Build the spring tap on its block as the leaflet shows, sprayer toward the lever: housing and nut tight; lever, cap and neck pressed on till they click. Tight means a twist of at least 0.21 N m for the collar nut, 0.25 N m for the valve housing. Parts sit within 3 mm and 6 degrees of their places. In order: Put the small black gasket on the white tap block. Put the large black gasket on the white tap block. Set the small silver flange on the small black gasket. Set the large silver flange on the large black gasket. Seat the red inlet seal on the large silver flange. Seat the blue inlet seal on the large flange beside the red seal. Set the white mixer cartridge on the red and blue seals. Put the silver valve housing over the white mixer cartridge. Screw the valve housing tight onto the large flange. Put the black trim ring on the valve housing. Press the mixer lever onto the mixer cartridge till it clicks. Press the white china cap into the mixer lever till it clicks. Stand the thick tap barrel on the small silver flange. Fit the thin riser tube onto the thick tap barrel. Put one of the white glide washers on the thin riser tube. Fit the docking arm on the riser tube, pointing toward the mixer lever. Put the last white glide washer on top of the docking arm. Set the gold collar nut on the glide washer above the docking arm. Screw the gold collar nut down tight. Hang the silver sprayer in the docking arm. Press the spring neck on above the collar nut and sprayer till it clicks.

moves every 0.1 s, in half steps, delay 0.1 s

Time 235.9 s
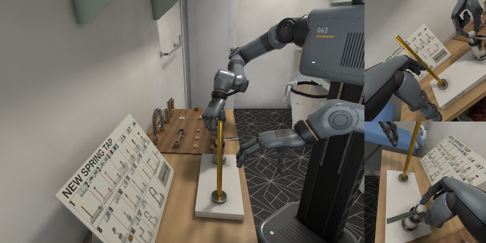C525 R531605437515598485428500430007t515531623i525562625m506545563r486543557e574551547 L552597376475597506594526479096t517513622i529394623m506393625r482393621e673568349

Rt503512497i499489496
Rt504514496i499487495
Rt504515496i499485495
Rt504516495
R500498500t504517495i499484494
R500500502t503513497i499488496
Rt501504499i500496499
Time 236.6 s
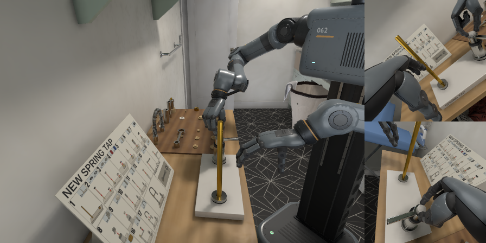C525 R531605437515598485428500430007t516531624i525562625m506545563r486543557e574551547 L552597376475597506594526479096t517513622i529394623m506393625r482393621e673568349

Rt500499500i500501500
Rt500499500i500501500
Rt500498500i500502500
R500500500t500498500i500502500
Rt501493500i501505500m500499502r500499501
Rt501491500i501509500m500499505r500499505
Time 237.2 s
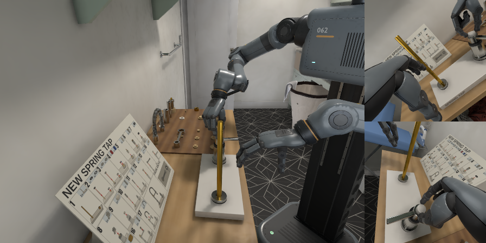C525 R531604438515598485428500430013t515527624i525566625m506545564r486543557e574551547 L552597376475597506594526479096t517513622i529394623m506393625r482393621e673568349

Ri501507500m500500506r500497507
Rm500500506r500498507
Rm500500506r500499505
Rr500500503
